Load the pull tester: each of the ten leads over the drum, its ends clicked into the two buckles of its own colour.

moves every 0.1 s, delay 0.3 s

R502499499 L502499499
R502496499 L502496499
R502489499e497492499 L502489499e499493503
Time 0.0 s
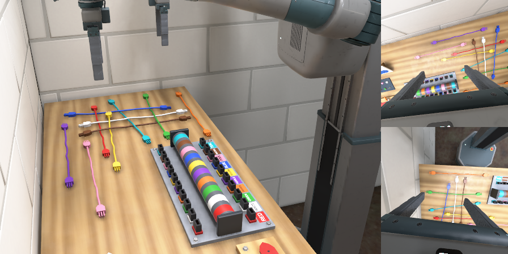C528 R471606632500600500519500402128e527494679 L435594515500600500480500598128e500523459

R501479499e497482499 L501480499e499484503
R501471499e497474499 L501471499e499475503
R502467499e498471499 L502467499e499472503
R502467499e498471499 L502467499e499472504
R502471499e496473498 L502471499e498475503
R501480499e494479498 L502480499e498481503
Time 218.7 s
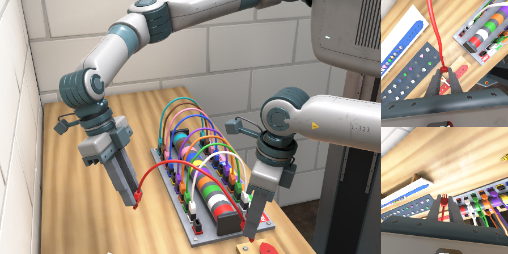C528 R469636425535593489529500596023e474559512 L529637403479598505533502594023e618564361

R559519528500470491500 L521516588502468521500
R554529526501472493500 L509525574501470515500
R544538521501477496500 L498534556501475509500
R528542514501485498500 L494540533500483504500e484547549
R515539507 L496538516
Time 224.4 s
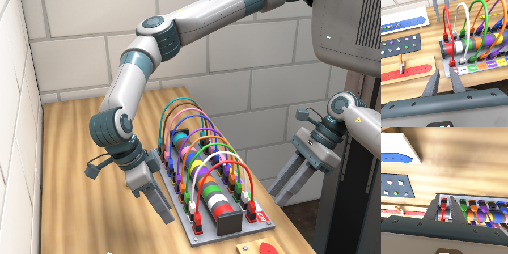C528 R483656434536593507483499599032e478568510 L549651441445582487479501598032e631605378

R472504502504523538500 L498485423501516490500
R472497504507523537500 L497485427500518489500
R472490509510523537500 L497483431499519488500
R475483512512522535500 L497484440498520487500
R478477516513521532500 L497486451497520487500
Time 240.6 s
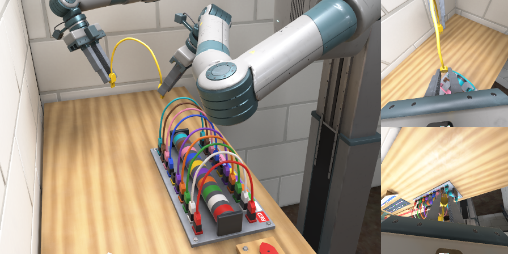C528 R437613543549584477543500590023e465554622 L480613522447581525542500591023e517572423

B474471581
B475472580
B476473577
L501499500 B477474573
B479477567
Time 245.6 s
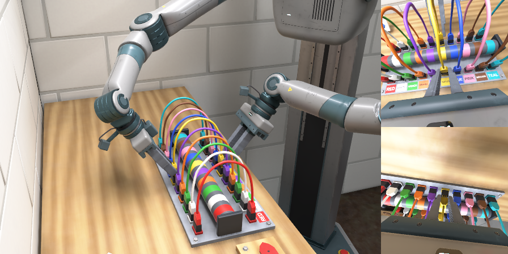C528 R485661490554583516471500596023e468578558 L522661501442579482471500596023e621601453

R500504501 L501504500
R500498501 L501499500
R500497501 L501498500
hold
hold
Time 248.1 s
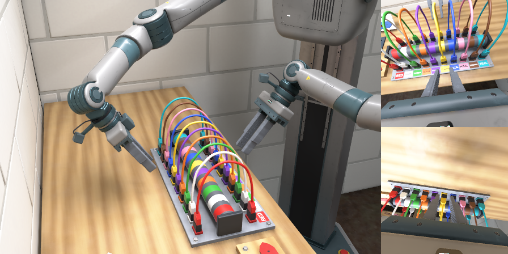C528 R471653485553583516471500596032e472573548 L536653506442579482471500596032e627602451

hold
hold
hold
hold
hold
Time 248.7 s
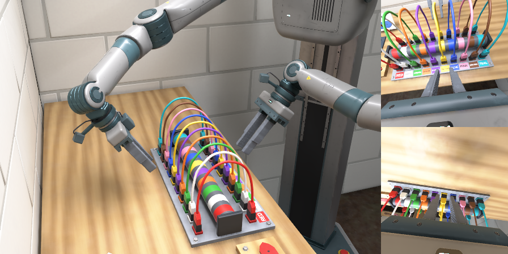C528 R471653485553583516471500596032e472573548 L536653506442579482471500596032e627602451

done
